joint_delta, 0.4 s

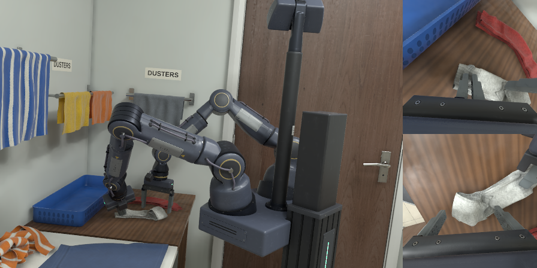R joints -42 72 1 77 -23 45 -56, 423 166 43, 3 1 -100, 89 46 3, 101. L joints 53 54 32 102 -8 14 -49, 508 271 22, 42 -47 -77, -35 -87 34, 6. Torso joints 538. Base. Camera -678 1130 552, 67 -73 -13, -73 -68 8

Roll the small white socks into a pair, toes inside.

R504525496493495481503500 L498504498498500501501502 B500500500
